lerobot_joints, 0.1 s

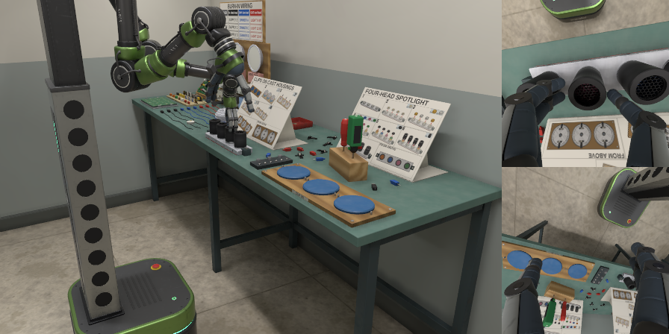R joints 55 -10 135 0 -90 -170, 277 -479 1129, 4 14 -99, -46 88 10, 126, tips 0 -75 146, 12 74 147, -12 74 147. L joints -24 19 60 -35 -87 -74, 536 81 893, -1 -7 -100, 21 98 -7, 62, tips 0 41 146, 12 -37 147, -12 -38 147. Torso joints 826. Base. Camera -251 -1620 1380, 43 83 -34, 88 -47 -2
{"right_j1.pos": 55.4, "right_j2.pos": -10.1, "right_j3.pos": 135.2, "right_j4.pos": 0.2, "right_j5.pos": -90.4, "right_j6.pos": -170.3, "right_grip.pos": 100, "right_thumb_x.pos": 0.0, "right_thumb_y.pos": -74.9, "right_thumb_z.pos": 145.6, "right_index_x.pos": 11.5, "right_index_y.pos": 73.7, "right_index_z.pos": 146.7, "right_middle_x.pos": -11.5, "right_middle_y.pos": 73.7, "right_middle_z.pos": 146.7, "left_j1.pos": -23.5, "left_j2.pos": 18.7, "left_j3.pos": 60.0, "left_j4.pos": -35.3, "left_j5.pos": -87.4, "left_j6.pos": -74.1, "left_grip.pos": 49, "left_thumb_x.pos": 0.0, "left_thumb_y.pos": 41.4, "left_thumb_z.pos": 145.6, "left_index_x.pos": 11.5, "left_index_y.pos": -37.5, "left_index_z.pos": 146.8, "left_middle_x.pos": -11.5, "left_middle_y.pos": -37.7, "left_middle_z.pos": 146.8, "t1.pos": 825.5, "forward.pos": 0.0, "left.pos": 0.0, "turn_left.pos": 0.0}

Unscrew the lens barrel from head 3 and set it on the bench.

{"right_j1.pos": 55.3, "right_j2.pos": -10.1, "right_j3.pos": 135.2, "right_j4.pos": 0.2, "right_j5.pos": -90.4, "right_j6.pos": -170.2, "right_grip.pos": 100, "right_thumb_x.pos": 0.0, "right_thumb_y.pos": -74.8, "right_thumb_z.pos": 145.6, "right_index_x.pos": 11.5, "right_index_y.pos": 73.6, "right_index_z.pos": 146.8, "right_middle_x.pos": -11.5, "right_middle_y.pos": 73.6, "right_middle_z.pos": 146.8, "left_j1.pos": -24.2, "left_j2.pos": 19.3, "left_j3.pos": 58.4, "left_j4.pos": -36.6, "left_j5.pos": -87.9, "left_j6.pos": -72.7, "left_grip.pos": 48, "left_thumb_x.pos": 0.0, "left_thumb_y.pos": 39.9, "left_thumb_z.pos": 145.6, "left_index_x.pos": 11.5, "left_index_y.pos": -37.8, "left_index_z.pos": 146.8, "left_middle_x.pos": -11.5, "left_middle_y.pos": -38.3, "left_middle_z.pos": 146.8, "t1.pos": 825.5, "forward.pos": 0.2, "left.pos": 0.0, "turn_left.pos": 0.0}
